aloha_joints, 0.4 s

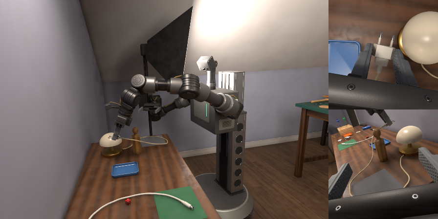R joints 55 33 -32 136 -52 -31 -85, 510 -46 165, 57 82 -7, 82 -57 0, 110. L joints 121 18 -123 54 -61 27 116, 755 262 141, 43 -13 -89, -29 -96 0, 34. Torso joints 503. Camera 809 1214 488, -30 -92 -24, -94 33 -5
[2.105, 0.323, -2.144, 0.945, -1.066, 0.475, 2.022, 0.31, 0.952, 0.581, -0.556, 2.372, -0.899, -0.537, -1.488, 1.00, 0.503]

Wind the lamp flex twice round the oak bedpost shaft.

[2.115, 0.228, -2.061, 1.109, -1.050, 0.368, 2.103, 0.00, 0.953, 0.581, -0.556, 2.372, -0.900, -0.536, -1.487, 1.00, 0.503]
